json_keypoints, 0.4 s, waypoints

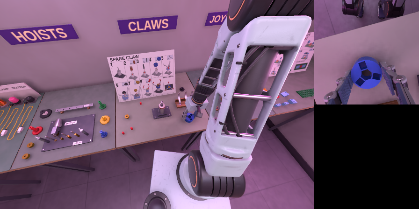R 356 -24 878, 0 0 -100, -31 95 0, 58. Camera -9 143 1520, 56 6 -83, 11 -99 0
{"arm": {"points": [355.7, -23.3, 998.3, 368.2, -60.5, 878.4, 343.8, 13.1, 878.1]}}

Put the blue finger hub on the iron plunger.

{"arm": {"points": [362.2, 22.6, 1088.5, 383.6, -4.3, 968.6, 340.7, 49.1, 968.5]}}
